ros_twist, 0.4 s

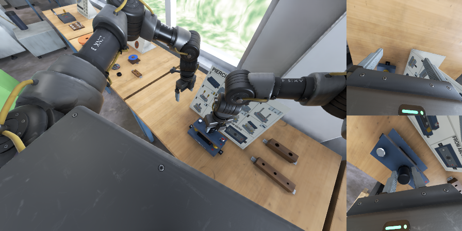R 423 -18 141, 0 0 -100, 65 -76 0, 38. L 561 200 151, 0 0 -100, 95 -31 0, 109. Base. Camera 111 33 675, 46 25 -85, 48 -88 0

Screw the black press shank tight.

right_twist: {linear: {x: 0.002, y: -0.001, z: 0.000}, angular: {x: 0.00, y: 0.00, z: 1.94}}
right_gripper: {position: 0.038}
left_twist: {linear: {x: 0.000, y: 0.000, z: 0.000}, angular: {x: 0.00, y: 0.00, z: 0.00}}
left_gripper: {position: 0.109}
cmd_vel: {linear: {x: 0.000, y: 0.000}, angular: {z: 0.000}}
